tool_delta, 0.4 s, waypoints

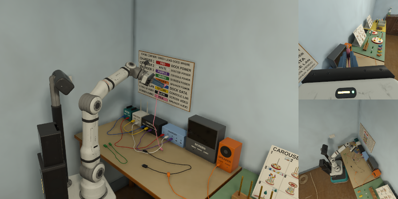R 94 464 1459, 89 37 -25, -27 -1 -96, 11. Base. Camera 970, 1 36 93, 100 -3 0

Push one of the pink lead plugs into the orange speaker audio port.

R651500443495535500489 B500500500
